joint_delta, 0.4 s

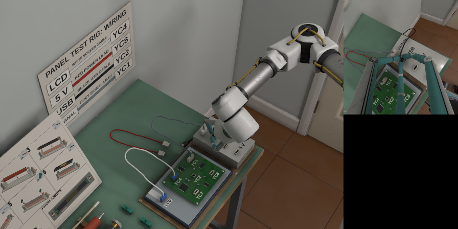R joints 82 43 -90 118 -130 104 80, 514 -207 87, 41 -39 -82, -89 5 -46, 8, tips 0 -5 199, 11 5 200, -13 7 200. Torso joints 390. Base. Camera 172 761 1437, 29 -56 -78, -89 -46 0

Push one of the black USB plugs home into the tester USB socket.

R518473480468526521525492t500500500i495498498m504499499 B500500500
